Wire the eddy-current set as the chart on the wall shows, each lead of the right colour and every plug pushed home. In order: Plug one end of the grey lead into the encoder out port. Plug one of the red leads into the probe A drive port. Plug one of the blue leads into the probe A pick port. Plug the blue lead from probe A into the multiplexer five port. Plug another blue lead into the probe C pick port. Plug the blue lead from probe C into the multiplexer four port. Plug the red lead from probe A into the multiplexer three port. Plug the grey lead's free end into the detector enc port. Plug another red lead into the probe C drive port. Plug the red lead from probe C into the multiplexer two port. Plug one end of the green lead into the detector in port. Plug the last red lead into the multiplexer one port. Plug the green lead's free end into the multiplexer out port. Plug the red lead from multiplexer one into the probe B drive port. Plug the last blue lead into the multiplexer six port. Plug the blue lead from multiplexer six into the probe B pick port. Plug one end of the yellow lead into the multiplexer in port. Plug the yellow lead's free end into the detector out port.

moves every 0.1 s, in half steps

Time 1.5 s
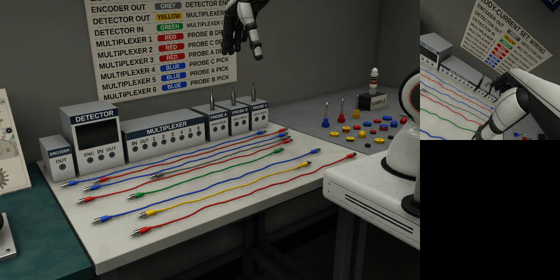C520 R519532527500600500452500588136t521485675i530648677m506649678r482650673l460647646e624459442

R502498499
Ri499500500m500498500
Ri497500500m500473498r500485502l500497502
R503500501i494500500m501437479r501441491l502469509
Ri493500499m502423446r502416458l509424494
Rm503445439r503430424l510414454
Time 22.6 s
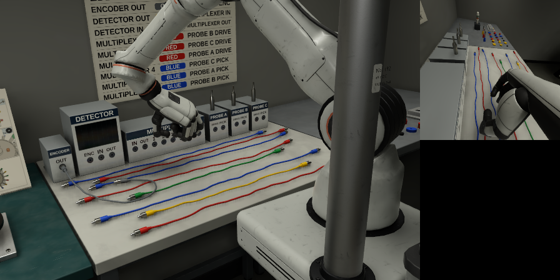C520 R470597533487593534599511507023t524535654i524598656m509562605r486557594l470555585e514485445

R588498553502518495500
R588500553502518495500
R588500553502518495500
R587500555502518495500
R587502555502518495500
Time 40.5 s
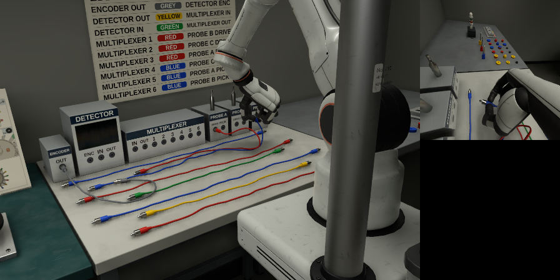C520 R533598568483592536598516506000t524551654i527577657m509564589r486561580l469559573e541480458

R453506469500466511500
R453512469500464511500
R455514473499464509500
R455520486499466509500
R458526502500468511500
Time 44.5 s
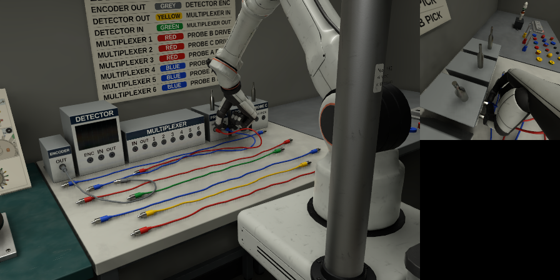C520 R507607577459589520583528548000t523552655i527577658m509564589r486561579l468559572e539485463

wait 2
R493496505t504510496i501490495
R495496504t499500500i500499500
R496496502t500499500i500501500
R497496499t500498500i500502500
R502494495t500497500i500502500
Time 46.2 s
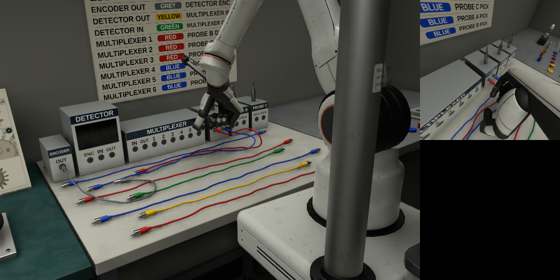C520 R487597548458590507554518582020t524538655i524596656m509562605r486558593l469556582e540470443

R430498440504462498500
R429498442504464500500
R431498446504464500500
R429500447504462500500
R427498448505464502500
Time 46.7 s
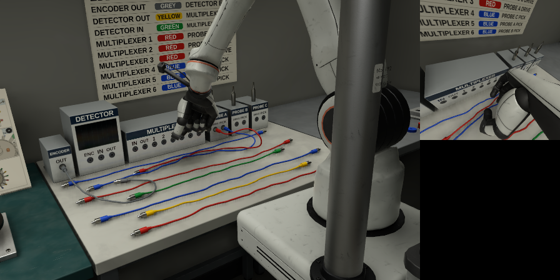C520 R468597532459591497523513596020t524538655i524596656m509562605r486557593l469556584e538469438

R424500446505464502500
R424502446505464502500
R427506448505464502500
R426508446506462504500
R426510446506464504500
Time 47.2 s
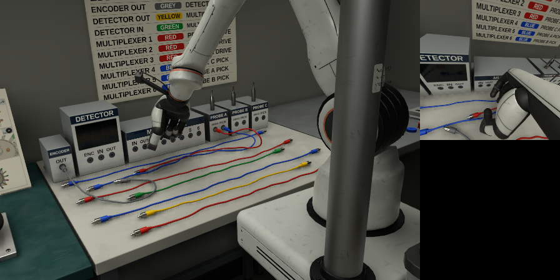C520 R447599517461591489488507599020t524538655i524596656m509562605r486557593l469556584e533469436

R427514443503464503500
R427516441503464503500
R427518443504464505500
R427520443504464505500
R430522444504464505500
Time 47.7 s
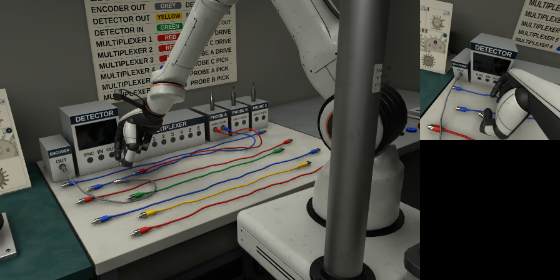C520 R426605500465592480455502589020t524538655i524596656m509562605r486557593l469556584e524474437

R442516452504472505500
R457512463503480503500
R477504479
R494498496499498503500
hold
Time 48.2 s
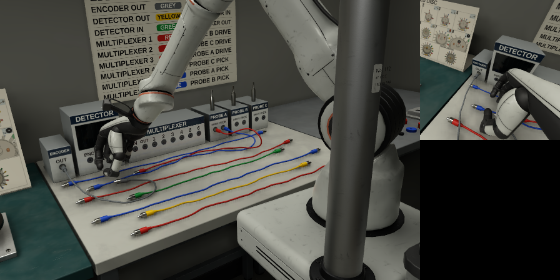C520 R418607493467592477444500583020t524538655i524596656m509562605r486557593l469556584e519477438

hold
hold
hold
R504498500
R505498502
hold
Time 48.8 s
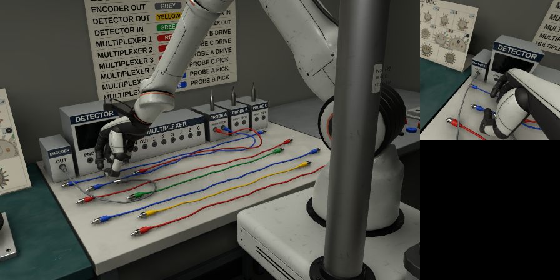C520 R418607493466591477444500583020t524538655i524596656m509562605r486557593l469556584e519477438

hold
hold
R489512483t500505500i500495500
R475528469
R478536472i500495500
R488532487i501495500
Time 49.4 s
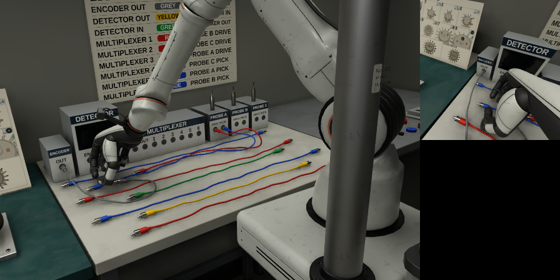C520 R414613489467591477444501583013t524542655i524592657m509562605r486557593l469556584e515480438

R498524496t500501500i500495500
R502514499t500502500i500495500
Rt500503500i500495500
R502500499t500504500i501494500
Rt500504500i501494500
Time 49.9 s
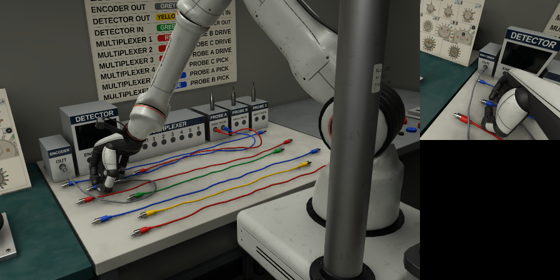C520 R414617488466591477444500583006t524545655i525585657m509561605r486557593l469556584e513482439

Rt500504500i501494500
Rt500503500i500494500
Rt500503500i500494500
Rt500499500i500499499
Rt500501499i500498498r500500499l501500499
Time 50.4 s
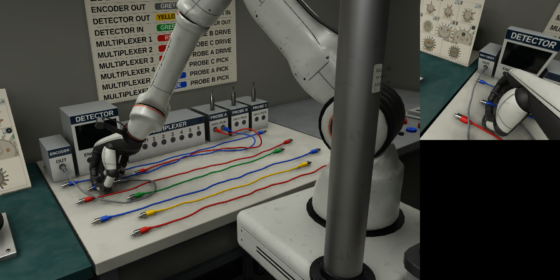C520 R413617488466591477444500583000t524549655i526578658m509561605r486557593l469556584e513482439

Rt501504498i501496497m500500496r500501496l501500497
Rt501506498i501494497r500500496l501501496
Rm500500495r500500496l501501496
Ri501495498m500500495r500500496l501501496
R503494501500502500500t500503499i500497499r500500496
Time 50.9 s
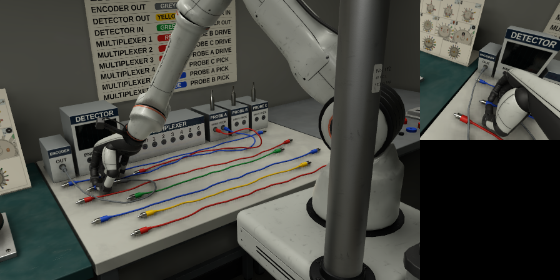C520 R414617488466591477444500583000t525550654i526577656m509562600r486557589l470557580e513482439

R508474503501506502500t500504499i501496499m500500496r500501496l500501497
R516452507501508502500m500500496r500501496l500501497
R534444519496518500500i501496498m500500496l500501497
R551450531490528497500t501505497i501495497m500501496r499501497l500501497
R560458536488532496500t501506497i501494497m500501497r499501497
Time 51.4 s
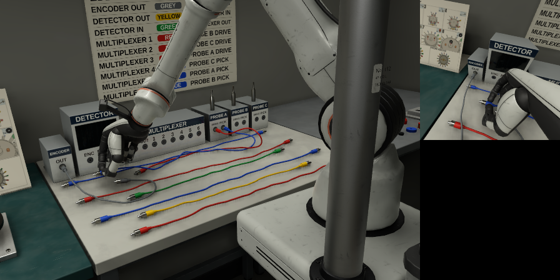C520 R419608492463591479454502589000t524550655i527577657m509562593r486558583l470558575e520475435

R562466535487532494500t501507497i501494497m500501497r499502498l500501498
R560472536489532494500i501493496m500501498r500502498
R560478536489532494500t501508497i501492496
R561480538490532496500t501509496r500502499
R561484538488532496500t501510496i501491496
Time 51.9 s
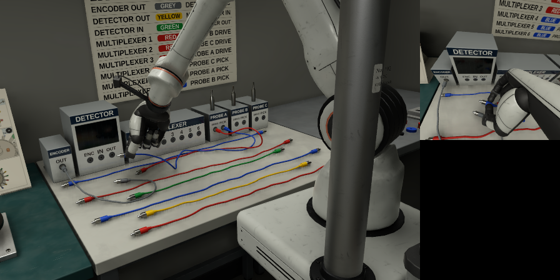C520 R436599503460589481487515598000t525550654i526577657m509564589r486560580l469560572e529470433

R561488538489534494500
R561492538491534493500
R559492539491534495500
R561494538493534494500
R560498536494534491500
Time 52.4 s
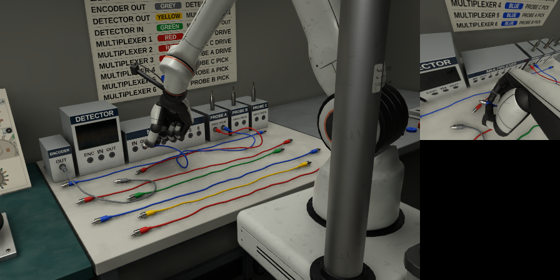C520 R452597514458589485519525595000t524550655i526577657m509564589r486561580l469560572e534468433

R558500537496534491500
R556502538501534491500
R557504535503536492500
R557506533505536491500
R555506534507534491500
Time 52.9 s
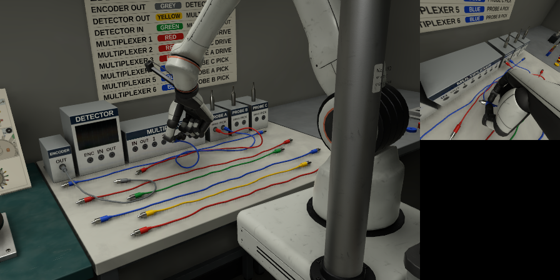C520 R468598525461592499551523583000t524550655i526577657m509564589r486561580l469560572e534468435

R554508537509534490500
R553508535509534490500
R553512535511532491500
R551514535514532492500
R547518541518532491500
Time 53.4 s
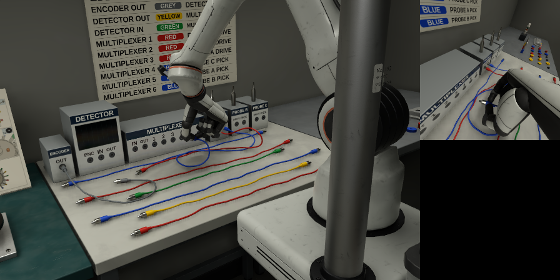C520 R481601535469594516573513567000t524550655i526577657m509564589r486561580l469560572e531471439

R536522546518530491500
R514526544517524493500
R494526539516518496500
R489516522512510497500
R496506506
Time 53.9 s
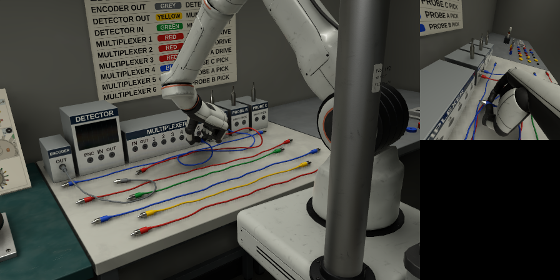C520 R486607547479592535587501550000t524550655i526577657m509564589r486561580l469560572e523480447

R500500500t501508497i502492496
Rt501505498i501495497m500501499
Ri501496498
R502498499m500500501
R499498507
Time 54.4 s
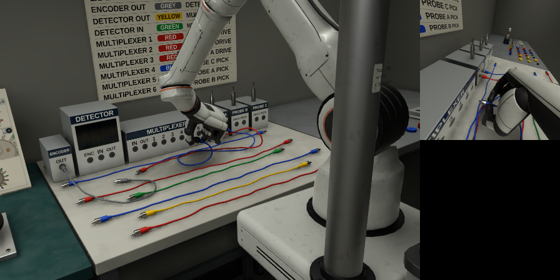C520 R486607547480591536587500550000t525550655i526577657m509564589r486561580l469560572e523480448

R490498523497504499500t500505498
R483500533497506499500
R480500532497504499500i501495497
R486498525t501506498i501494497
R492496516t501507497i501493496m500500499
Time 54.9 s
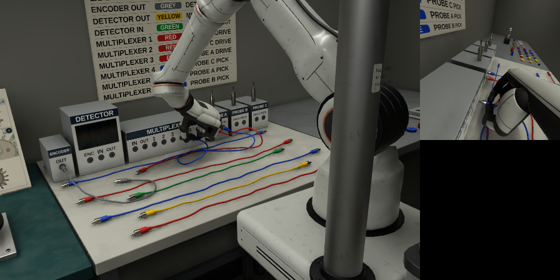C520 R482607555482592534588500547000t524550655i526577657m509564590r486561580l469560572e520485452

R496498510t501508497i501492496
R496496506t501505498i501495498
R496496506t501506497i501494497
Rt501507497i501493496
Rt502508497i501492496
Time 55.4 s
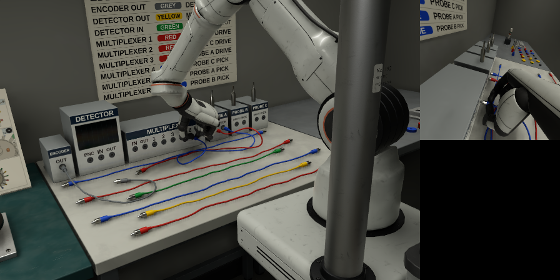C520 R480607556482592534588500547000t523550655i526577657m509564589r486561580l469560572e519486453

Ri502491495
Rt503509496i502490495
Rt503514494i503486492m500500501
R497496503t504519491i504482489
R496496506
R497496508t504520490i504481488
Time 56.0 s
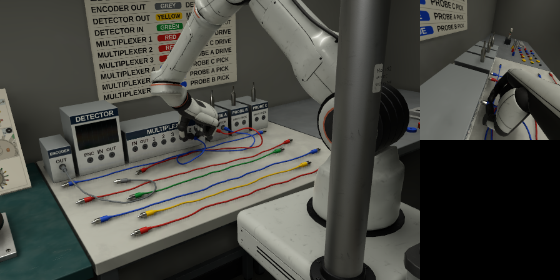C520 R480607557482592534588500547000t523551655i526577658m509564590r486561580l469560572e519487453

R497496508m500500499
hold
hold
hold
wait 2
R496496506
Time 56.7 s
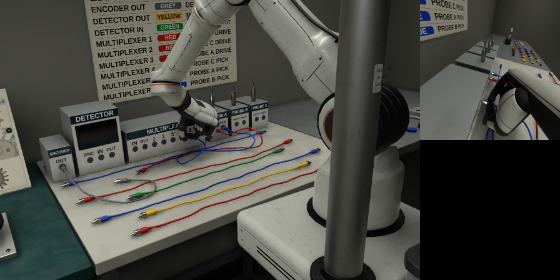C520 R480607557482592534588500547000t523551655i526577657m509564589r486561580l469560572e519487454

R495496509
R492496512
R493496514
R491494515
hold
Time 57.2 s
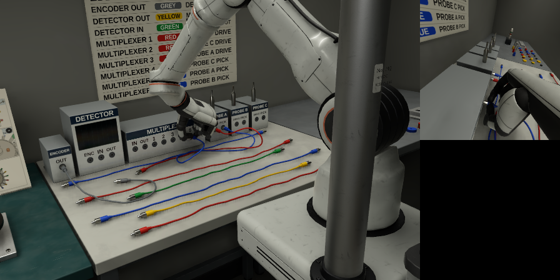C520 R479607558482592534588500547000t521551654i526577658m509564589r486561580l469560572e518488454

R495496509
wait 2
R496496506t504510496i502490495
R498496505t500500499i500499500
R499496503t500499500i500501500
R500496500t500498500i500502500
R502494495t500498500i500502499
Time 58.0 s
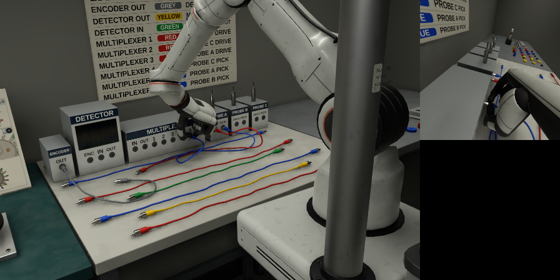C520 R479607559481592534588500547000t521550654i526578658m509564589r486561580l469560572e518488454

R507484491t500497500i499503500
R517466484t501492500i498511499m500499506r500497504l501497503
R532454478t502494500i499510499m500499508r500496505l500498504
R562462483500498500500t502497500m500499508r500497509l501497508
R587476497500496500500t502501501m500500509r500500506l500499505
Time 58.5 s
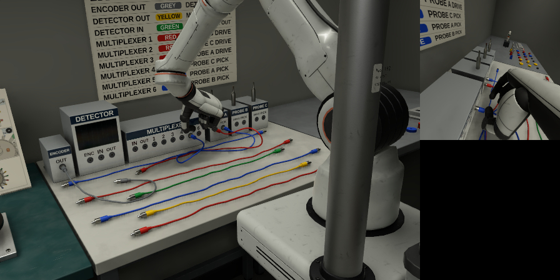C520 R486599555481592535588500548012t523543654i525589656m509562596r486557585l469557577e524480449

R601490509m500500508r500500504
R601496520500498500500t501501500i500499500m500499505r500500503l500500502
R594498529500496500500i500499500m500500503r500500503l501500502
R591498539r500500503l501500502
R588500546502498499500r500500503l501500502
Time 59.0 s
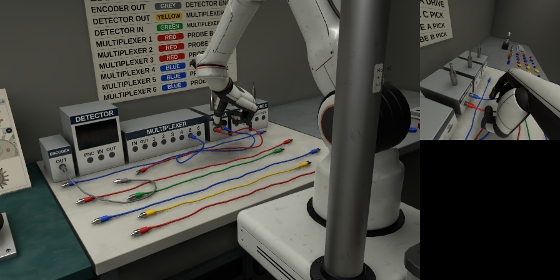C520 R510598561479592534586501551010t524544654i525589657m509562604r486557591l469556582e537475449

R584502552l500500502
R576508560502498499500
R570516567
R563526571502498499500l501499501
R555528573
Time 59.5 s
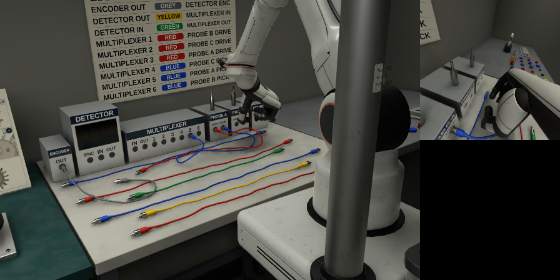C520 R532602579478592533584501554010t524544654i525589657m509562605r486557594l469556584e545480459

R544526560
R529518544504500500500
R514508524
R505500507
hold
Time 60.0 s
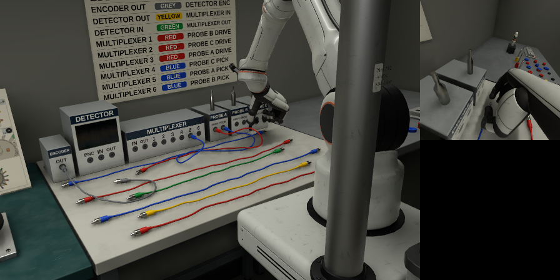C520 R539606590477591534584501554010t524544654i525589657m509562605r486557594l470555585e547486467

hold
hold
hold
R497500499
R497500497
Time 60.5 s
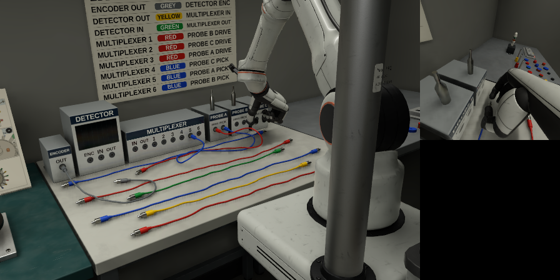C520 R539606590478591534584500554010t524544654i525589657m509562605r486557594l470555585e547486467

hold
hold
hold
R489516515
R480536530
R484544524
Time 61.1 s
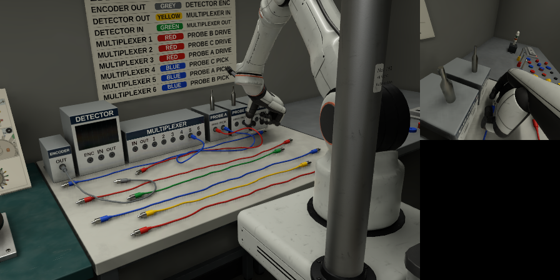C520 R536611593478591534584500554010t524544654i525589657m509562605r486557594l470555585e545490470

R493534509500500500500
R497520499
R498514496
R502504495502494499500
R506500493500488500500
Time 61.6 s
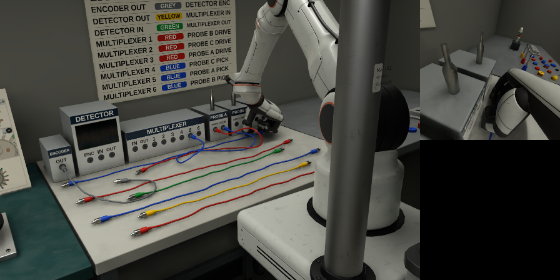C520 R535617594478592534584500555010t524544654i525589657m509562605r486557594l470555585e545494473

R509496490500480500500
R512498487501470502500
R513498484501466502500
R513498484500466500500
R511498485500468500500
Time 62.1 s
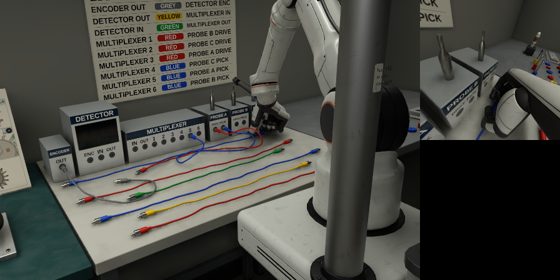C520 R538617591470592526565500576010t524544654i525589657m509562605r486557594l470555585e551489471

R512496487501470502500
R508490488501480502500
R503478492503496501500
R498468496507512501500
R498472496511524500500
